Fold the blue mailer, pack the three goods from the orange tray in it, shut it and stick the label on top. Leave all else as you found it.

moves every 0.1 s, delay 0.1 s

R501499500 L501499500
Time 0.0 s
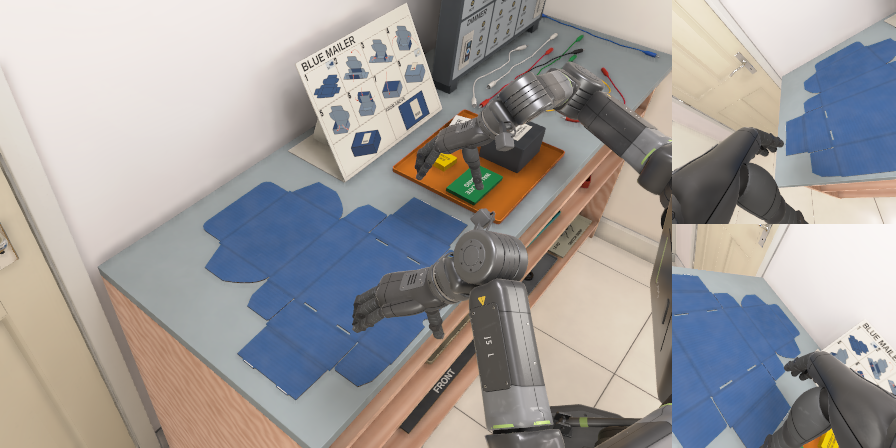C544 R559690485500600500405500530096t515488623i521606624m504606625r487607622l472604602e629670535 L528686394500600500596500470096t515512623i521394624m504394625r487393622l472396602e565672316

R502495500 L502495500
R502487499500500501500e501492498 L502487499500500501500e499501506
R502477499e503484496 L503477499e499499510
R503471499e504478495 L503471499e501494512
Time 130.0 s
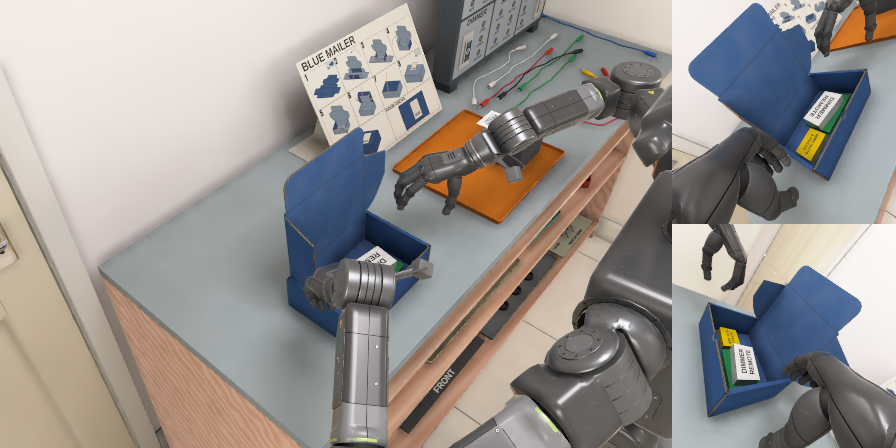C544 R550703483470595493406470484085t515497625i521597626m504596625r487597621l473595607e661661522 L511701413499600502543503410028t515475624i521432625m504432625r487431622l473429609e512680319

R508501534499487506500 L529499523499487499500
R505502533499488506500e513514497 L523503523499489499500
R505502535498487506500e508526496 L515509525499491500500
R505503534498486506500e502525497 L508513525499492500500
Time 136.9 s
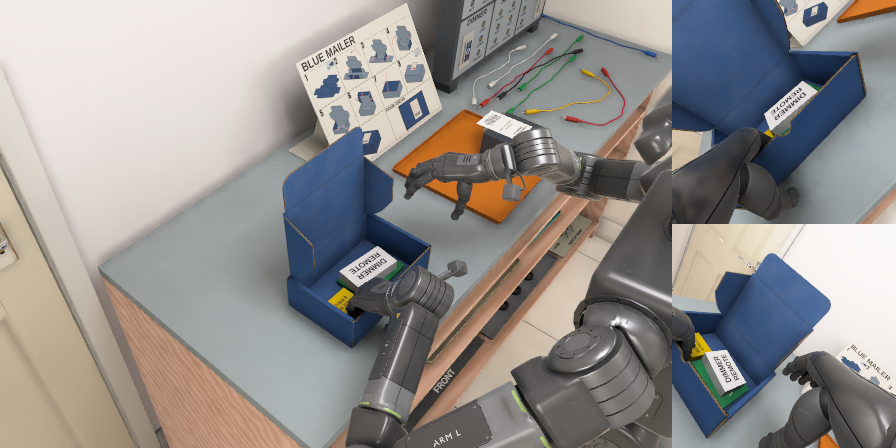C544 R550697474470595509409468528085t515497625i521597626m504596625r487597621l473595607e635704506 L524730428499600502563502422029t515475624i521431626m504431626r487431622l473429609e514698334

hold
Lm499502500
R500499501
hold
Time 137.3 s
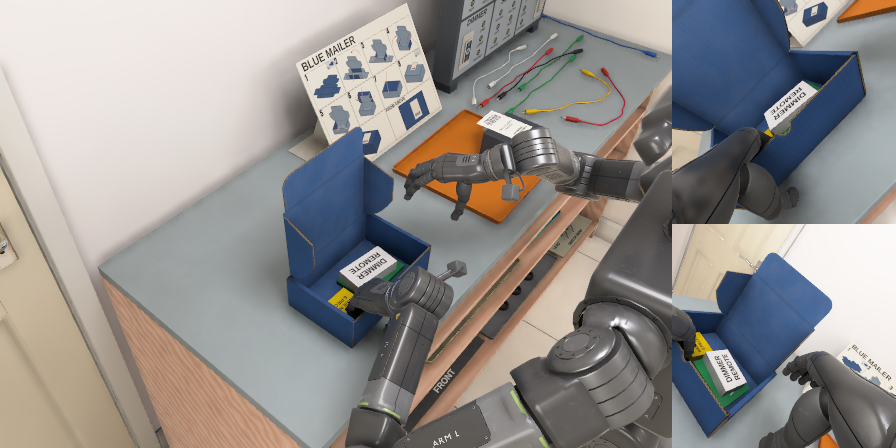C544 R550697474470595509409469528085t515497625i521597626m504596625r487597621l473595607e635704506 L524730428499600502562502422028t515475624i521431625m504433625r487431622l473429609e514698334

R498499502497500501500t500504500i500496500m500495500r500495500l500494502 L500495499i500496502m500500501
R495497506492500501500t500510500i500490500m500489500r500489500l500488502 L498475499m500499501
R493496509488499501500t500511500i500489500m500488500r500488500l500487501 L497454500i500499501
R493495510486499502500t500510500i500489500m500488501r500488500l499490500 L498445500i500504499
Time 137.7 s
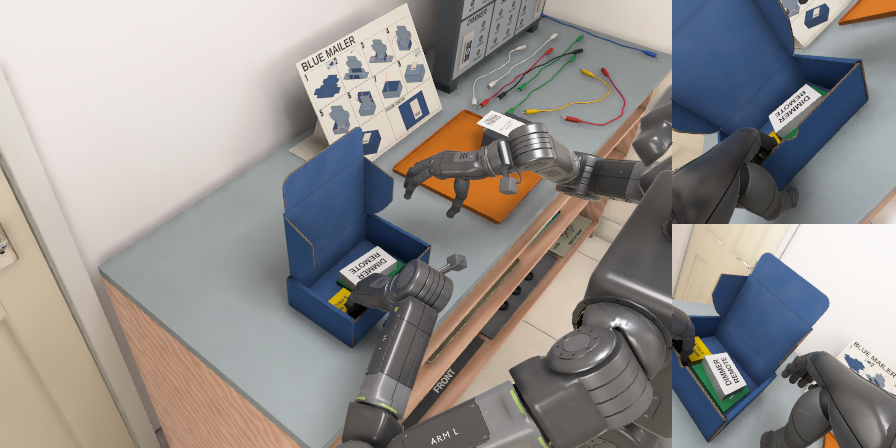C544 R549696475470595502409470530071t515503625i521589626m504589625r488589622l473585610e635705506 L523724428500600500563500422030t515475624i521427627m503433626r487431622l473429609e513697336

R494495510486499503500t500510500i500489500m500488500r500488500l499490500 L494449494501500498500i500505499
R493495510486499503500t500510500i500489500m500488500r500488500l500495500 L485456484505501495500
R493495510486499502500t500510500i500488500m500489500r500489500l500496500 L476466475509502491500
R492495509486499502500t500510500i500494500m500495500r500495500l500497500 L471474469512503488500
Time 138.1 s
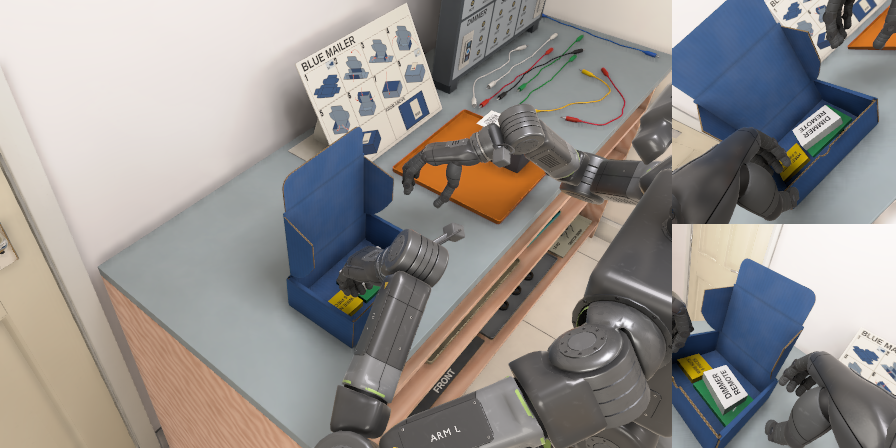C544 R545694479467592480410475535041t515517625i521573626m504572625r488572622l473574609e639706506 L518703423506600507562501421028t515475624i521432626m503432626r487431622l473429609e510686329

R492495509486500502500t500501500m500499500r500496500l500497500 L468479471514503487500
R493495509486500503500t500508498i500494499m500496499 L467482480514502487500e518475449
R493495510486499503500t500502500i500497500m500498500 L467484492514502487500e512484471
R491496512486499502500t500506499i500497499 L466486503514502487500
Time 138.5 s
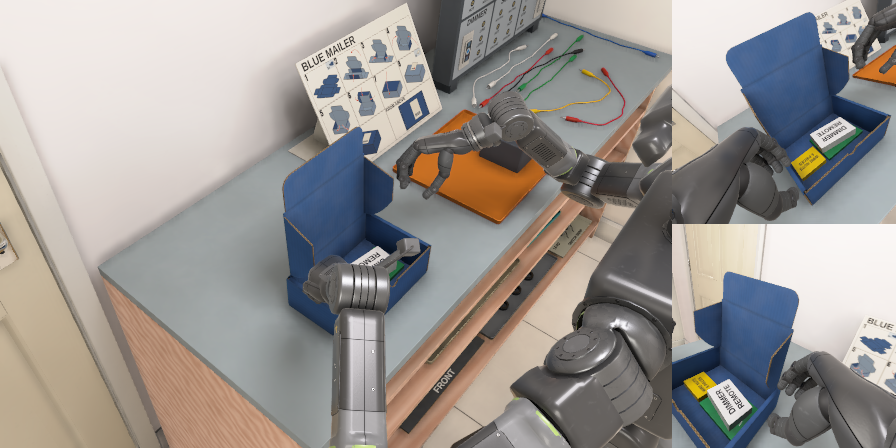C544 R541692482464585461410480538028t515525624i521567625m504568625r488569622l473571609e639708505 L505695415525594525559506420028t515475624i521432626m503432626r487431622l473429609e517677309

R488495513486499502500t501515497i500493498m500497499 L465488510514502487500
R485493514486499502500t500501500i500501500m500501500 L465490514514502487500
R480490515488499502500t500496501m500501500 L464489518513502487500
R474486517491500502500 L463487524513502489500
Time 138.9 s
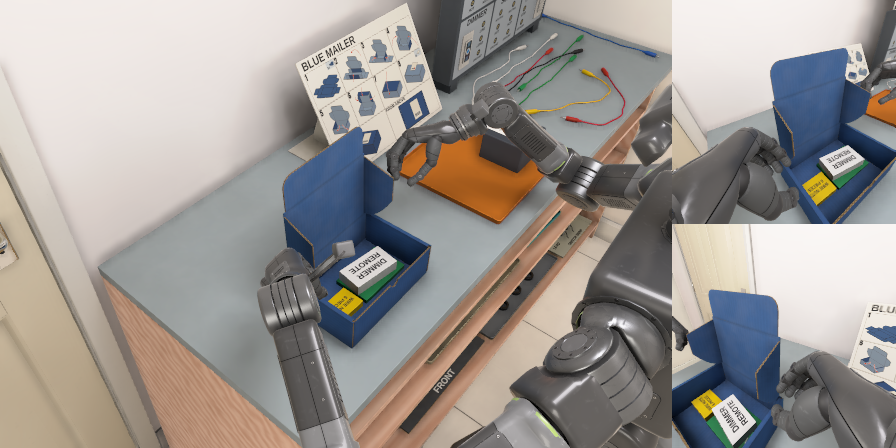C544 R535689487463575445410485540024t515529624i521567625m504568625r488569622l473571609e635707504 L490690420542581542558511420028t515475624i521432626m503432626r487431622l473429609e515682314

R469486514495500501500 L465485531510502492500
R467487505 L470484537505501495500
R469491493 L486486542
R473495480 L510491543
